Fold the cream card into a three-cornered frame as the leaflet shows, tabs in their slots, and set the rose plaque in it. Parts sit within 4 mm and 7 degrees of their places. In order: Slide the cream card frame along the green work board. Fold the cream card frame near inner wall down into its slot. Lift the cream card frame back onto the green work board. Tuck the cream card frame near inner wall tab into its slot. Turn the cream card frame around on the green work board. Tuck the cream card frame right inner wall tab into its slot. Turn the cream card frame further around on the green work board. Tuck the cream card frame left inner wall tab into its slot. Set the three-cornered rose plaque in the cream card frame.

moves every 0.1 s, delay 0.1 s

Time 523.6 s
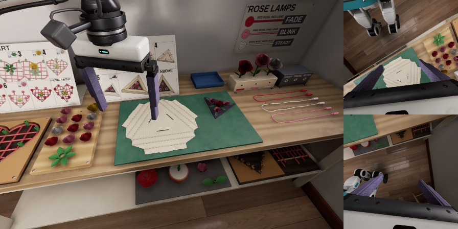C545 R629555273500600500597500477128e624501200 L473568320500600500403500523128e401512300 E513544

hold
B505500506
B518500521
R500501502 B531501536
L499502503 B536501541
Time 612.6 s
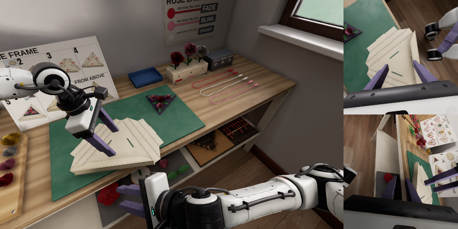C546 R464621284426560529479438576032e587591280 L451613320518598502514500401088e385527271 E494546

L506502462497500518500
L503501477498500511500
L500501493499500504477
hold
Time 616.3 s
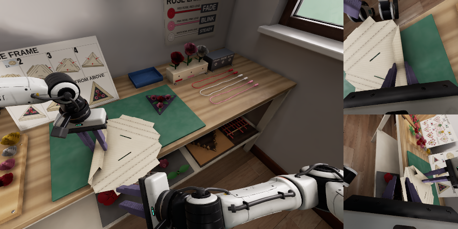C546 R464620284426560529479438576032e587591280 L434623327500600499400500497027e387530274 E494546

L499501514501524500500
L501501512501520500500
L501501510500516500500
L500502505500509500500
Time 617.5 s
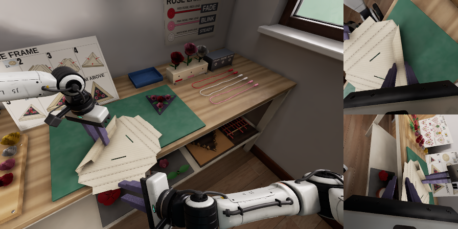C546 R462625292424554535481429568032e588593277 L434623332500600500403500526027e390531277 E494546

R496492512
R497486508
R498483506
R499483505
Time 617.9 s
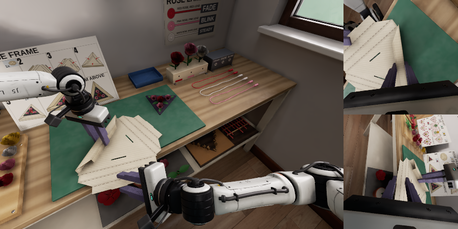C546 R461620296424554535481430568032e587590282 L434623332500600500403500526027e390531277 E494546

R499489503
hold
R500499500
R500500500500500500494
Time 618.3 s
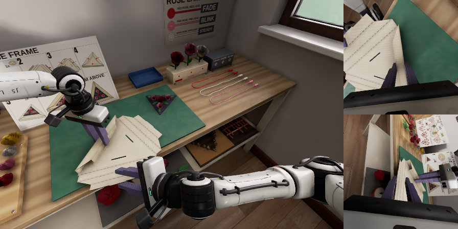C546 R461617296424554535481430568032e586589283 L434623332500600500403500526027e390531277 E494546

hold
R500500501500500500494
hold
R500500500500500500494
R500500500
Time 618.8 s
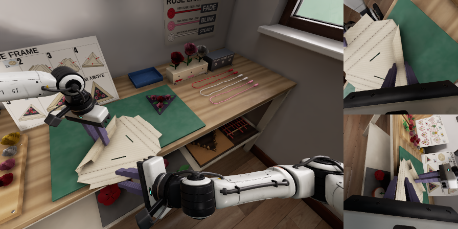C546 R461617296424554535481430569020e586588283 L434623332500600500403500526027e390531277 E494546

R500500500500500500494
hold
R500500500500500500495
hold
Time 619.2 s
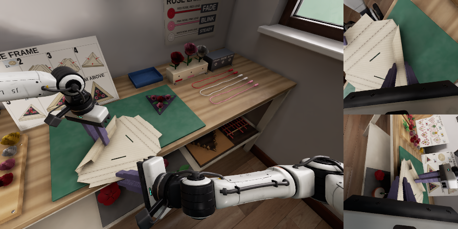C546 R461617296424555535481430569009e586588283 L434623332500600500403500526027e390531277 E494546

R500500501500500500497
hold
R500500501499500500497
R499498504493501498500e497488512
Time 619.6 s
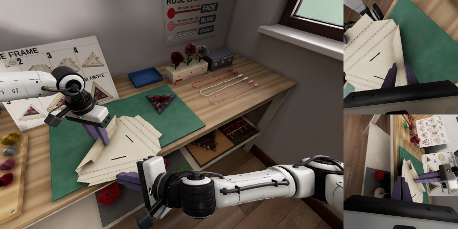C546 R461617296424555534481430569002e586588283 L435623332500600500403500526027e390531277 E494546

R498494507487501496500
R498493509484501495504
R498494509483501495500 L501501499
R498494509483501495500
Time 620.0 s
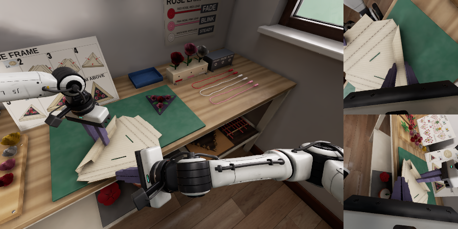C546 R460615298427564522477446581002e583578292 L434624332499600500403499526027e390531277 E494546

R498494509483501494500
R498494509484501494500
R498494509484501494500
R498496510484501494500
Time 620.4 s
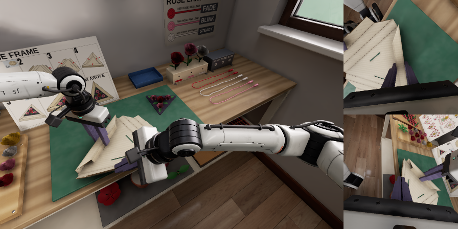C546 R459612302432574502474474593002e579571298 L434624332500600500403500526027e390531277 E494546

R497498510484501494500
R497499511483501494500
R497500511483500495500
R497500511484500495500
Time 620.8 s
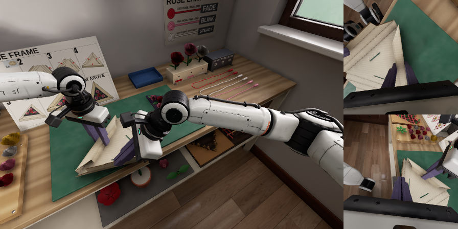C546 R458610306438576481473502596002e572568301 L435624332500600500403500526027e390531277 E494546

R497501511484501495500
R497501511484501495500
R497501510484500495500
R497502506484500495500
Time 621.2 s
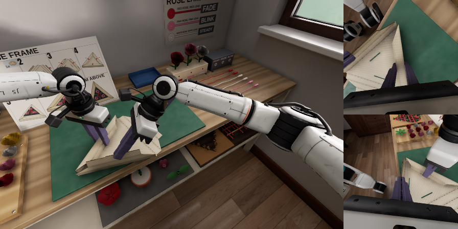C546 R457609311443573462474528592002e562566302 L435624332500600500403500525027e390531277 E494546

R498504502484501495500
R499504501485501495500
R499506500485500495500
R500509497486500495500
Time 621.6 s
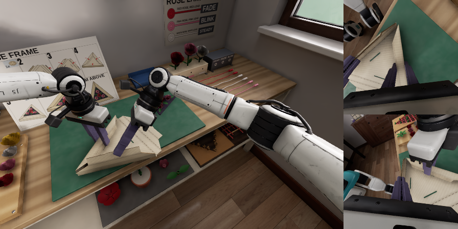C546 R457609312447566447476549584002e550566302 L435624332500600500403500526027e390531277 E494546

R501514493489500496500
R501519493494500497500
R501522495
R501515493500500499500
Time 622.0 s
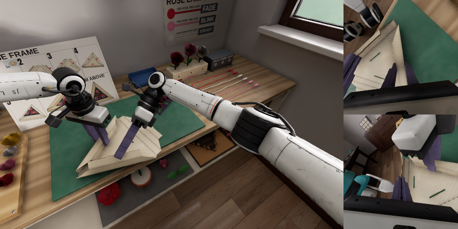C546 R457614309450560437479562576002e545568300 L435624332500600500403500526027e390531277 E494546

R502506491e510503501
R502502490e511502501
R502501491
R502503491
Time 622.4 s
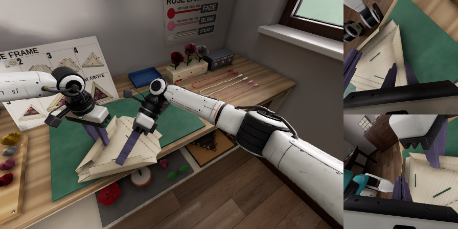C546 R458616306450560438479562576002e550569300 L435624332500600500403500526027e390531277 E494546

R502505491501500500500
R502506492
R502505493502499500500
R501501496507499501500
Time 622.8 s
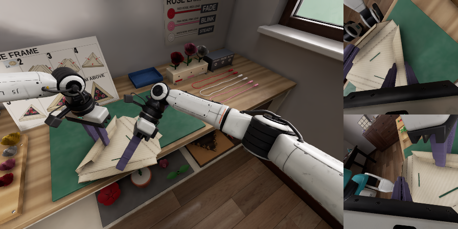C546 R459618302450561439479560577002e554572300 L435624332500600500403500526027e390531277 E494546

R500497500513500503500
R500494502516500504500
R500494502515499504500
R500496501509499502500
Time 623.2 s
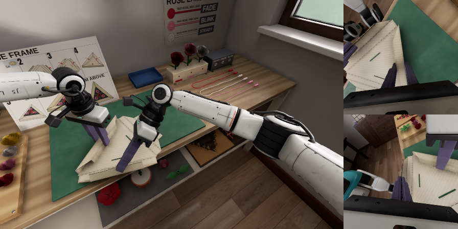C546 R459616302446570452477542588002e563571300 L435624332500600500403500526027e390531277 E494546

hold
hold
hold
R500501500500500500500
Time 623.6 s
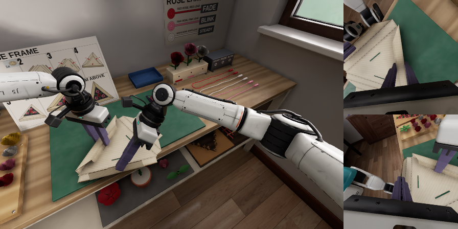C546 R459615302446571455476538589002e564571300 L435624332500600500403500526027e390531277 E494546

R500501500500500500535
hold
hold
hold
hold
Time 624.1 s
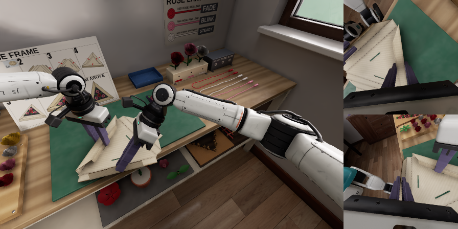C546 R459616302446571455476538589029e564571300 L435624332500600500403500526027e390531277 E494546

hold
R499498501
R498489504504500501500
R498480507508500502500e507486506
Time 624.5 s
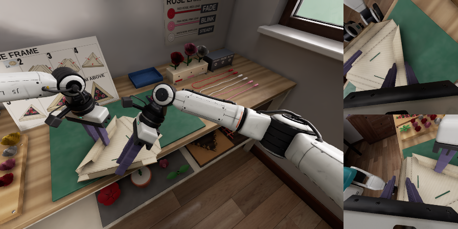C546 R459615303446571456476537590037e564570301 L435624332500600500403500526027e390531277 E494546

R499480507511500503500
R500485503513500503500
R501492497515500502500
R502498493517500501500
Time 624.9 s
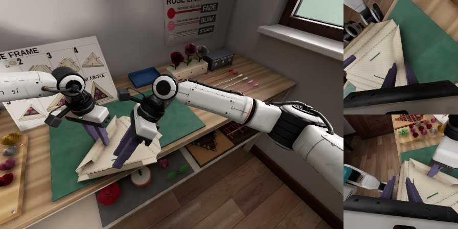C546 R459607305443576470475519595037e569565303 L435623332500600500403500526027e390531277 E494546

R503499491517500502500
R503500490517500502500
R503502490518500502500
R502505489518500502500
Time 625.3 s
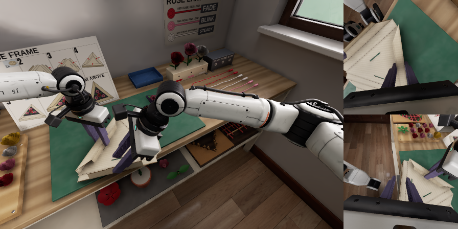C546 R460607300441580491475492596037e575563302 L435623332500600500403500526027e390531277 E494546

R503507489517500502500
R503508489517500502500
R503509490517501502500
R503510491517501502500
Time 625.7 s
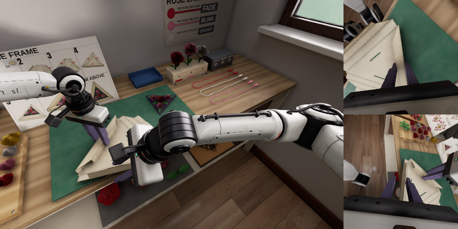C546 R461610295438577513476465591037e576567301 L435623332500600500403500525027e390531277 E494546

R501512495514500502500
R499514501511500502500
R498510507
R497503512499500500500
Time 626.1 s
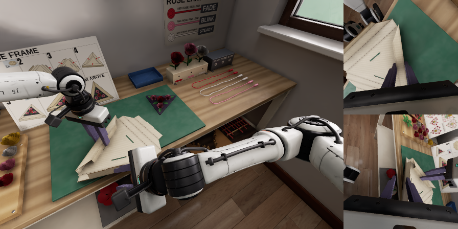C546 R461615294436572528477448582037e576572298 L435623332500600500403500526027e390531277 E494546

R496499514497500499500e499490505
R496499514497500499500e498489505
R497501512e499493503
R498502510
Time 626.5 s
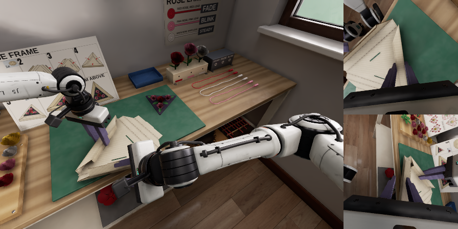C546 R460615300436573525477451584037e576569300 L435624332500600500403500525027e390531277 E494546

R498503509
R498503509
R498505509
R498507510502500500500
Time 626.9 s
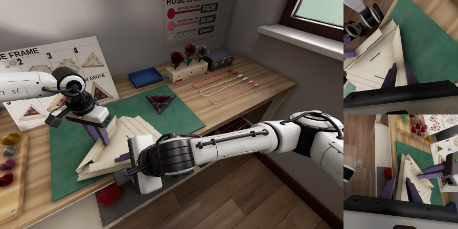C546 R459617304436573525477451584037e576568300 L435624332500600500403500525027e390531277 E494546

R497508510503500500500
R497507510503501501500
R497507510503501501500
R498507509503500500500
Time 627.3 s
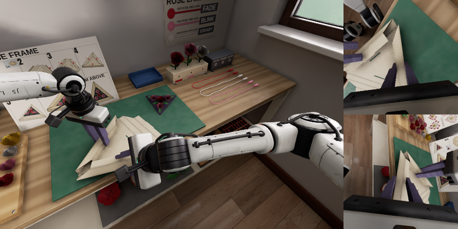C546 R457620309436571529478447582037e575570299 L435624332500600500403500525027e390531277 E494546

R499504505502500500500
R499502502
hold
R500500500500500500497
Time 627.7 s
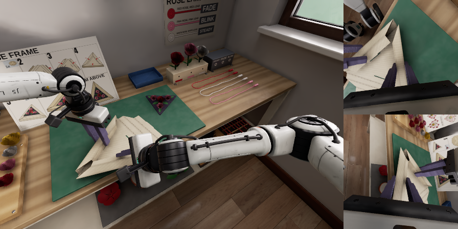C546 R457621310436570530478445581037e575571299 L435624332500600500403500525027e390531277 E494546

hold
hold
hold
R500501500500500500497
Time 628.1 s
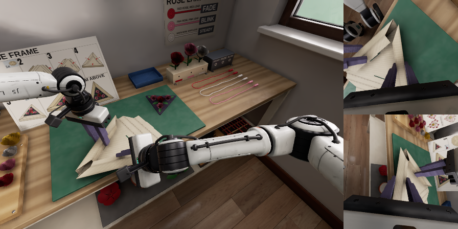C546 R457621310436570530478445581034e575571299 L435624332500600500403500525027e390531277 E494546

hold
R500500500499500500497
hold
hold
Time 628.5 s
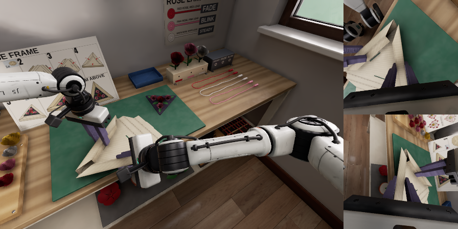C546 R457621310435570530478445581029e575571299 L435624332500600500403500525027e390531277 E494546

hold
R500500500500500500497
hold
R500500500500500500497
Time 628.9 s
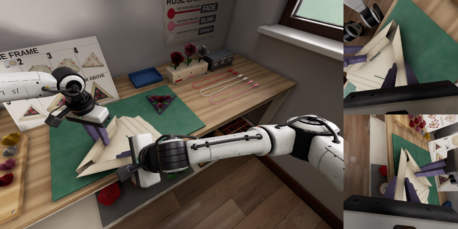C546 R457621310435570530478445581028e575571299 L435624332500600500403500525027e390531277 E494546

hold
R499501502497500499497
R498501505492500498500
R498502507489500497500
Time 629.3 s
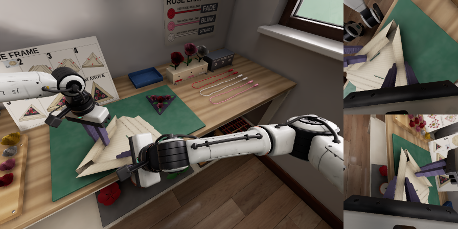C546 R457621310436572527477448583028e574569300 L434624332500600500403500525027e390531277 E494546

R498502508489500496500
R498502508489501496500
R498501507489501497500
R499501506489501497500
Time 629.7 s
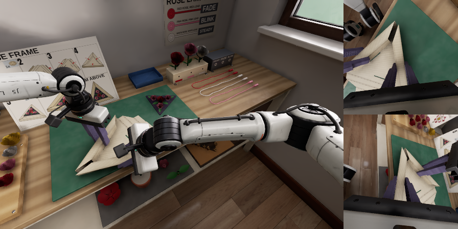C546 R456621313440580511474468591028e571564303 L434624332500600500403500525027e390531277 E494546

R499500506490501497500
R499500506490501497500
R498501506490501497500
R498501506489501497500
